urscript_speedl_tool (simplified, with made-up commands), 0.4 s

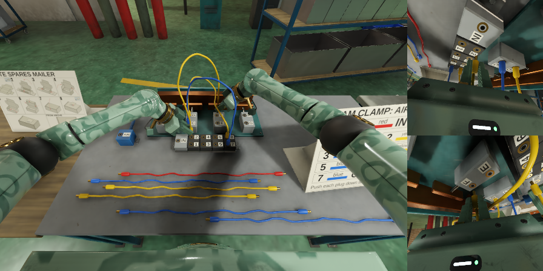R 69 465 524, -51 81 29, -51 -1 -86, 14. L -59 483 411, 56 81 16, -26 -1 96, 14. Base. Head 0 52. Camera 573, 0 78 62, 100 0 0

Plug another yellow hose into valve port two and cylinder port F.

right: speedl(in_tool([0.003, 0.001, 0.002, 0.00, 0.00, 0.00]), a=5)
right: rq_move(255)
left: speedl(in_tool([0.000, 0.000, 0.000, 0.00, 0.00, 0.00]), a=5)
left: rq_move(255)
set_base([0.000, 0.000, 0.000])
set_head([0.00, 0.00])
